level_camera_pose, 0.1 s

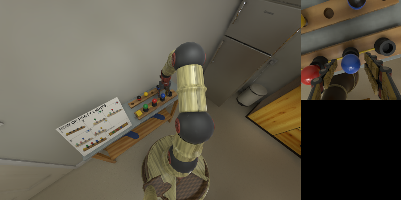R 120 819 613, 0 100 0, 93 0 37, 65. Camera 923, 0 83 56, 100 0 0
R530705403500600500593500537065

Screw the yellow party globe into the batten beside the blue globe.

R530704403500600500592500540064
